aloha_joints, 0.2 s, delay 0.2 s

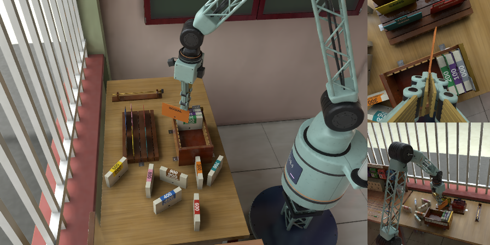R joints 17 21 120 0 35 12, 624 -185 236, 6 -2 -100, -48 -88 -1, 1. Torso joints 91. Base. Camera 798 876 1156, -12 -71 -69, -99 14 2
[0.301, 0.360, 2.102, -0.003, 0.619, 0.204, 0.00, 0.091, 0.000, 0.000, 0.000]

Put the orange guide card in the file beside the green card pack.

[0.390, 0.298, 2.203, 0.038, 0.579, -0.354, 0.00, 0.091, 0.000, 0.000, 0.000]
